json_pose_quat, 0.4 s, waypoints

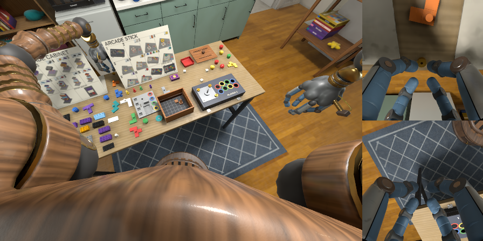R 448 -524 999, 0 0 -100, 55 84 0, 30, tips 0 -25 178, 25 0 179, 0 25 179, -24 0 178. L 756 612 853, 0 0 -100, -96 28 0, 31, tips 0 25 179, 25 0 179, 0 -25 179, -25 0 179. Base. Camera 85 -4 1522, 41 5 -91, 11 -99 -1
{"right": {"position": [0.448, -0.524, 0.999], "rotation": [0.002, 0.286, 0.958, 0.001], "gripper": 0.030, "thumb": [0.000, -0.025, 0.178], "index": [0.025, 0.000, 0.179], "middle": [0.000, 0.025, 0.179], "ring": [-0.024, 0.000, 0.178]}, "left": {"position": [0.756, 0.612, 0.853], "rotation": [0.001, -0.601, 0.799, -0.002], "gripper": 0.031, "thumb": [0.000, 0.025, 0.179], "index": [0.025, 0.000, 0.179], "middle": [0.000, -0.025, 0.179], "ring": [-0.025, 0.000, 0.179]}, "base": [0.000, 0.000, 0.000]}

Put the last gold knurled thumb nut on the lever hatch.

{"right": {"rotation": [0.002, 0.286, 0.958, 0.002], "index": [0.025, 0.000, 0.178]}, "left": {"position": [0.750, 0.606, 0.818]}}
